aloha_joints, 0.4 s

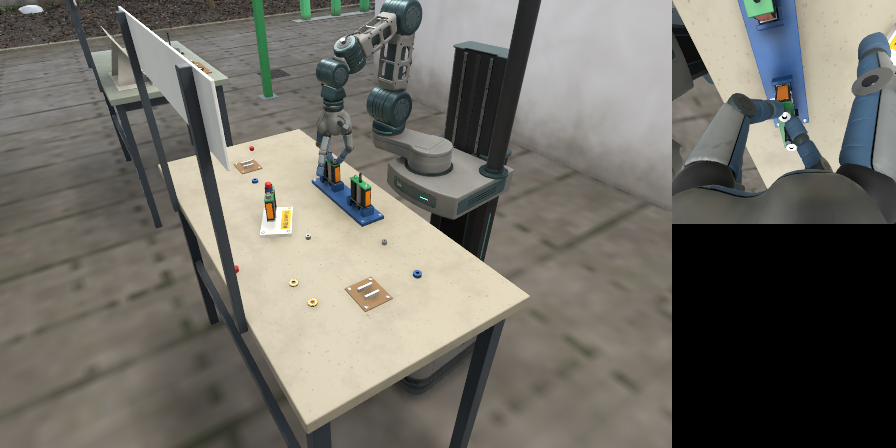R joints 77 -80 -15 135 0 60 65, 329 -150 125, 0 0 -100, 47 -88 0, 10, tips 0 -13 157, 106 0 151, 0 15 157, -102 0 153. Torso joints 575. Base. Camera 1042 828 732, -48 -66 -58, -80 60 -2
[1.349, -1.397, -0.255, 2.351, -0.002, 1.050, 1.133, 0.06, 0.000, -0.013, 0.157, 0.106, 0.000, 0.151, 0.000, 0.015, 0.157, -0.102, 0.000, 0.153, 0.575, 0.000, 0.000, 0.000]

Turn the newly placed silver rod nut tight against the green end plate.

[1.354, -1.403, -0.253, 2.349, -0.001, 1.050, 0.861, 0.10, 0.000, -0.018, 0.158, 0.105, 0.000, 0.152, 0.000, 0.020, 0.157, -0.103, 0.000, 0.153, 0.575, 0.000, 0.000, 0.000]
